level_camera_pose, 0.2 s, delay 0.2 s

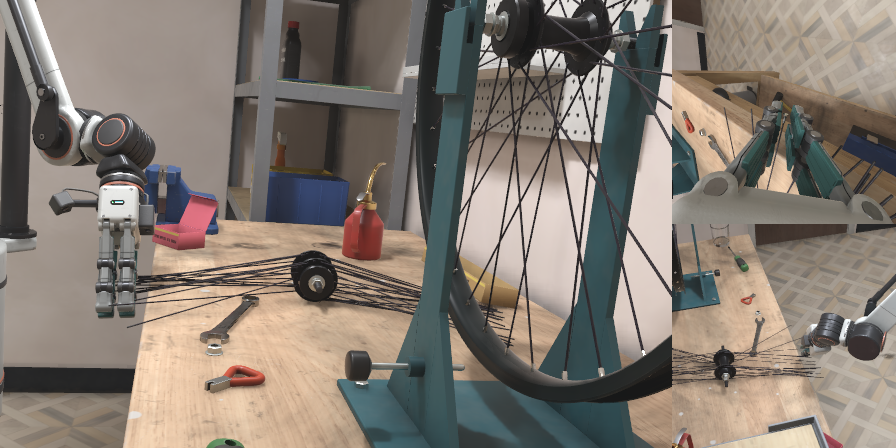R -274 280 943, 16 81 -57, -11 59 80, 13. Camera 275, 1 15 99, 100 -10 0
R432570486516581443489559580013

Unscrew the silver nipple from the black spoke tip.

R432570485508598483476518595014
